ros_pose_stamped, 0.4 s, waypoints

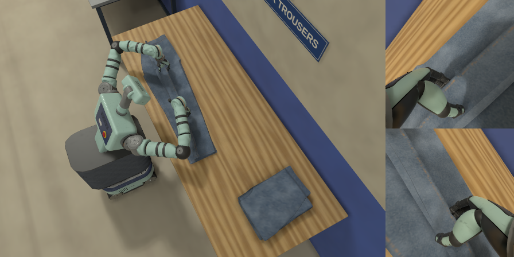R 530 -144 30, -38 -5 -92, 91 13 -39, 40, tips 13 13 104, 18 66 105, 4 66 105. L 564 261 29, -39 0 -92, -92 -1 39, 40, tips 13 -13 105, 18 -65 105, 3 -66 105. Base. Camera 233 -1025 1710, 17 41 -90, 90 -43 -3
right_pose: {position: {x: 0.5303, y: -0.1435, z: 0.0300}, orientation: {x: -0.643, y: -0.740, z: 0.149, w: 0.130}}
right_gripper: {position: 0.0399}
right_thumb: {thumb_x: 0.0126, thumb_y: 0.0132, thumb_z: 0.1044}
right_index: {index_x: 0.0182, index_y: 0.0659, index_z: 0.1052}
right_middle: {middle_x: 0.0035, middle_y: 0.0656, middle_z: 0.1053}
left_pose: {position: {x: 0.5639, y: 0.2607, z: 0.0290}, orientation: {x: 0.697, y: -0.690, z: -0.139, w: 0.140}}
left_gripper: {position: 0.0401}
left_thumb: {thumb_x: 0.0129, thumb_y: -0.0128, thumb_z: 0.1048}
left_index: {index_x: 0.0179, index_y: -0.0654, index_z: 0.1054}
left_middle: {middle_x: 0.0033, middle_y: -0.0655, middle_z: 0.1054}
base: {forward: 0.0000, left: 0.0000, turn_left: 0.000}

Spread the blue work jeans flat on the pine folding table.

right_pose: {position: {x: 0.5303, y: -0.1434, z: 0.0300}, orientation: {x: -0.643, y: -0.740, z: 0.149, w: 0.130}}
right_gripper: {position: 0.0254}
right_thumb: {thumb_x: 0.0127, thumb_y: 0.0205, thumb_z: 0.1044}
right_index: {index_x: 0.0181, index_y: 0.0578, index_z: 0.1053}
right_middle: {middle_x: 0.0035, middle_y: 0.0573, middle_z: 0.1053}
left_pose: {position: {x: 0.5637, y: 0.2607, z: 0.0290}, orientation: {x: 0.696, y: -0.690, z: -0.139, w: 0.140}}
left_gripper: {position: 0.0233}
left_thumb: {thumb_x: 0.0129, thumb_y: -0.0219, thumb_z: 0.1049}
left_index: {index_x: 0.0179, index_y: -0.0569, index_z: 0.1054}
left_middle: {middle_x: 0.0033, middle_y: -0.0569, middle_z: 0.1054}
base: {forward: -0.0001, left: 0.0000, turn_left: 0.000}
